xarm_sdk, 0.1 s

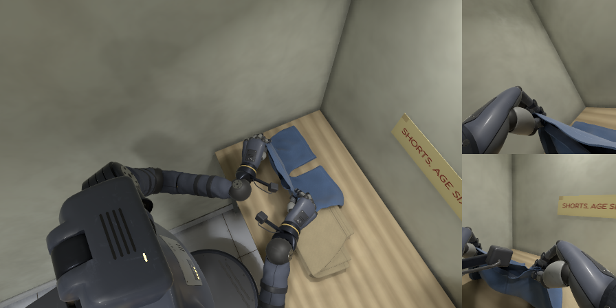R 502 26 953, 40 60 -70, 90 -11 42, 0, tips 16 40 125, 22 54 127, 3 48 126, -12 47 122, -27 49 109. L 545 235 952, 68 32 -66, -46 -51 -73, 0, tips 15 -39 125, 21 -52 126, 2 -47 125, -12 -47 122, -27 -49 110. Base. Camera 204 -183 1916, 19 42 -89, 82 -56 -9
right.set_servo_cartesian([502.5, 25.7, 952.5, 148.7, -35.4, 102.7])
right.set_gripper_position(0)
right.move_thumb(16.4, 39.8, 125.2)
right.move_index(22.0, 54.1, 126.7)
right.move_middle(3.2, 48.4, 126.2)
right.move_ring(-12.5, 47.4, 122.0)
right.move_little(-27.5, 48.7, 109.2)
left.set_servo_cartesian([545.4, 235.5, 951.9, -132.2, -11.5, -54.4])
left.set_gripper_position(0)
left.move_thumb(15.3, -38.9, 125.0)
left.move_index(21.2, -51.7, 126.1)
left.move_middle(2.3, -46.8, 125.2)
left.move_ring(-12.5, -46.8, 121.8)
left.move_little(-27.1, -48.9, 109.5)
base.move(0.0, 0.0, 0.0)

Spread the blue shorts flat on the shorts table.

right.set_servo_cartesian([480.7, 30.7, 934.5, 148.8, -35.4, 102.7])
right.move_thumb(19.7, 77.6, 105.0)
right.move_index(19.2, 31.8, 116.8)
right.move_middle(5.4, 36.9, 119.7)
right.move_little(-27.5, 49.5, 109.1)
left.set_servo_cartesian([523.9, 240.2, 933.4, -131.1, -11.0, -53.9])
left.move_thumb(20.0, -75.8, 105.5)
left.move_index(18.8, -28.6, 115.0)
left.move_middle(5.4, -37.5, 119.7)
left.move_ring(-12.5, -47.6, 121.9)
left.move_little(-27.1, -49.3, 109.5)
